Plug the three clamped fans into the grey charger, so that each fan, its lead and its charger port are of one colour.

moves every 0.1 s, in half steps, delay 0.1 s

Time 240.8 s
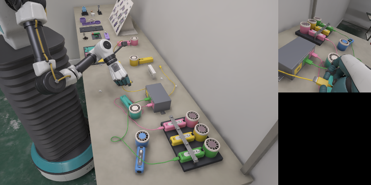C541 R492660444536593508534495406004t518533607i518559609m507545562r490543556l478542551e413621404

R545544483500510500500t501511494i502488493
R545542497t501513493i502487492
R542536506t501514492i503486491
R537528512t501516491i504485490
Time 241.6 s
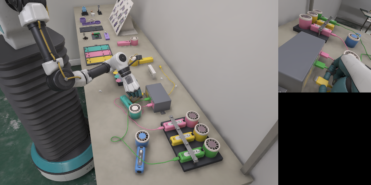C541 R507674442536593506528495404004t519532607i518559608m507545562r490543556l478542551e418626415

hold
Rt499507496
R500498502
hold
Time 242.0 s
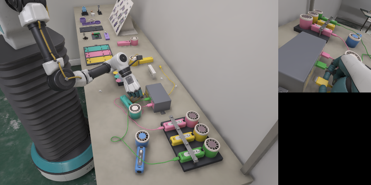C541 R507674442536593506528495404004t518533607i519559609m507545562r490543556l478542551e418626415

hold
hold
hold
hold
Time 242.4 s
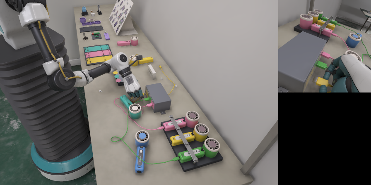C541 R507674442536593506528495404004t518533607i519559609m507545562r490543556l478542551e418626415

R502498502502496500500
R503498505502494500500
R505498505
R505498505
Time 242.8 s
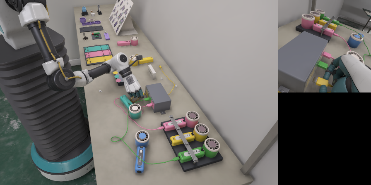C541 R508674442536593508531496405004t518533607i519559609m507545562r490543556l478542551e419626414

R506498503
R504498503
R504498503
R504498503
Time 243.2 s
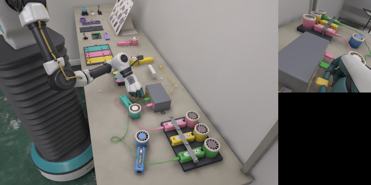C541 R509674442536593508531496405004t518533607i519559609m507545562r490543556l478542551e419626415

hold
R502496502
hold
Rt502507497i501492495
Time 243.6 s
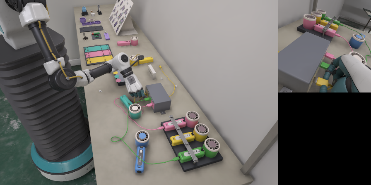C541 R510674442536593508531496405004t517533606i519559609m507545562r490543556l478542551e420626415

hold
Ri501491495
hold
Rt502509496i502489494
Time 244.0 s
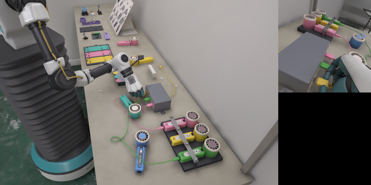C541 R510674443536593508531496405004t518533607i518559609m507545562r490543556l478542551e420626415

Rt502511495i502488493
R498498502t502513494i503486492
R496498501t502514493i503486491
R494498499t501509496i502490495
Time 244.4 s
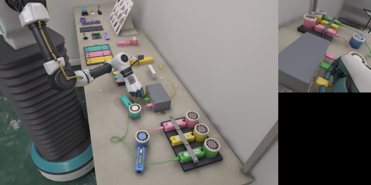C541 R509674443536593508531496405004t519532607i518559608m507545562r490543556l478542551e420626415

R494498499t500507497i502492496
hold
hold
Ri501492495
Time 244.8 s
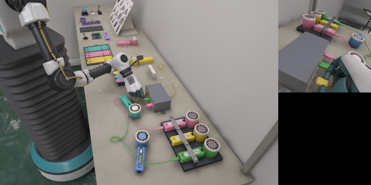C541 R509674442536593508531496405004t519532607i519559609m507545562r490543556l478542551e419626414

hold
hold
hold
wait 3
R500498502502498498500
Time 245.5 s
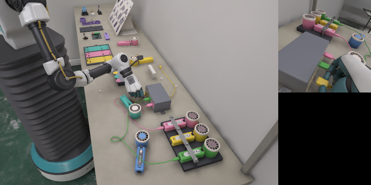C541 R509674442536593508531496405004t519532607i518559608m507545562r490543556l478542551e419626415

R498498502505496497500
R498498502503498496500
hold
R502498502
